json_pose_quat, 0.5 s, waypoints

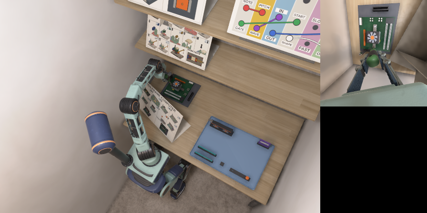R 576 185 196, 23 2 -97, -93 -30 -22, 32. Base. Camera -117 -563 1800, 26 37 -89, 52 -83 -19
{"arm": {"position": [0.576, 0.185, 0.196], "rotation": [0.076, -0.800, 0.589, -0.087], "gripper": 0.032}, "base": [0.000, 0.000, 0.000]}

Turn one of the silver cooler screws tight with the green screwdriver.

{"arm": {"position": [0.575, 0.186, 0.192], "rotation": [0.111, -0.390, 0.914, -0.032], "gripper": 0.024}}
